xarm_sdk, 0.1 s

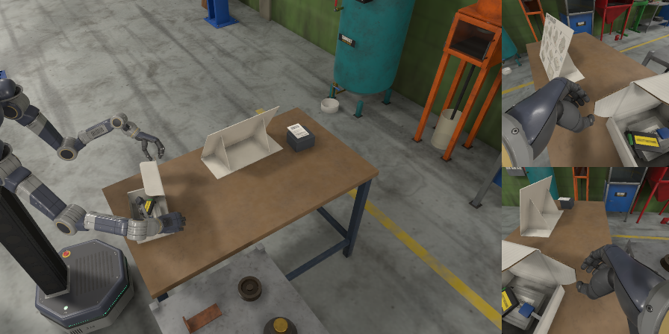R 604 -411 988, 0 58 -82, 100 0 0, 27, tips 15 27 124, 21 68 125, 4 69 125, -13 68 122, -28 70 110. L 600 -1 988, 0 -57 -82, -100 -1 0, 28, tips 15 -26 124, 21 -69 125, 4 -69 125, -12 -68 122, -27 -70 109. Base. Camera 640 -1421 2186, 21 69 -69, 94 -33 -4
right.set_servo_cartesian([604.0, -411.1, 987.6, 179.8, -35.1, 90.1])
right.set_gripper_position(235)
right.move_thumb(15.1, 26.9, 124.0)
right.move_index(20.8, 68.1, 125.2)
right.move_middle(3.9, 68.7, 125.2)
right.move_ring(-12.6, 68.2, 121.9)
right.move_little(-27.7, 70.0, 109.6)
left.set_servo_cartesian([600.4, -0.9, 987.7, 179.9, -34.8, -89.3])
left.set_gripper_position(246)
left.move_thumb(15.0, -26.3, 123.9)
left.move_index(20.8, -69.0, 125.1)
left.move_middle(3.8, -69.2, 124.9)
left.move_ring(-12.5, -68.5, 121.6)
left.move_little(-27.1, -70.0, 109.2)
base.move(0.0, 0.0, 0.0)

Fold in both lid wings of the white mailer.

right.set_servo_cartesian([603.7, -383.0, 992.2, 179.9, -35.2, 90.5])
right.set_gripper_position(163)
right.move_thumb(14.8, 30.4, 124.3)
right.move_index(20.9, 64.2, 124.7)
right.move_middle(3.8, 64.1, 125.2)
right.move_ring(-12.6, 62.6, 121.9)
right.move_little(-27.7, 64.7, 109.6)
left.set_servo_cartesian([602.4, -29.5, 992.5, 179.9, -34.8, -89.3])
left.set_gripper_position(174)
left.move_thumb(14.9, -30.1, 124.2)
left.move_index(20.8, -65.1, 125.0)
left.move_middle(3.8, -65.0, 124.9)
left.move_ring(-12.5, -63.2, 121.6)
left.move_little(-27.1, -65.0, 109.2)
base.move(0.0, -0.1, 0.0)
